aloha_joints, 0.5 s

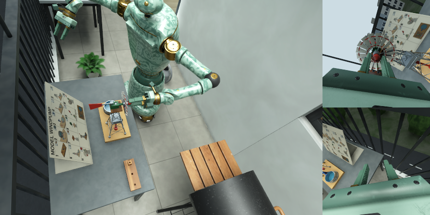R joints 111 60 -76 118 -136 87 21, 599 -233 318, 69 18 -70, 25 -97 0, 43. L joints 90 99 -86 124 77 12 98, 551 372 306, 90 -44 0, -4 -8 -100, 28. Torso joints 196. Base. Camera 929 761 1144, -49 -27 -83, -71 68 20
[1.577, 1.732, -1.504, 2.156, 1.345, 0.208, 1.708, 0.26, 1.945, 1.042, -1.321, 2.063, -2.367, 1.518, 0.369, 0.39, 0.196, 0.000, 0.000, 0.000]

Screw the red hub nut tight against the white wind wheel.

[1.573, 1.733, -1.500, 2.156, 1.336, 0.209, 1.732, 0.14, 1.945, 1.042, -1.321, 2.063, -2.367, 1.518, 0.369, 0.39, 0.196, 0.000, 0.000, 0.000]
